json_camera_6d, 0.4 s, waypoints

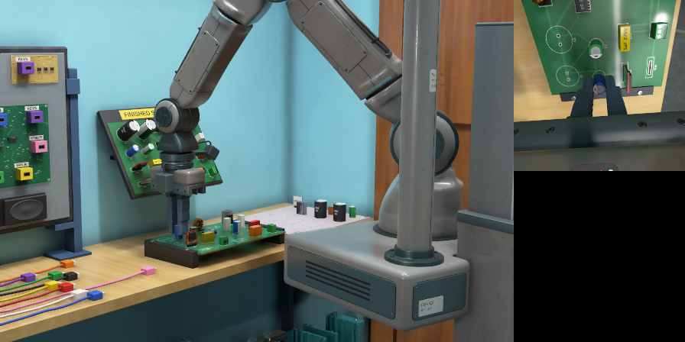R -155 113 1605, 0 99 15, 74 10 -66, 14. Base. Camera 407, 0 -99 -15
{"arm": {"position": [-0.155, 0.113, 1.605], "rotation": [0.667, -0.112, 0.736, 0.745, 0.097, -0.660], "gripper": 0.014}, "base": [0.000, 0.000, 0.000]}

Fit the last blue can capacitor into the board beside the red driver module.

{"arm": {"position": [-0.155, 0.127, 1.607], "rotation": [0.667, -0.116, 0.736, 0.745, 0.097, -0.660], "gripper": 0.000}, "base": [0.000, 0.000, 0.000]}
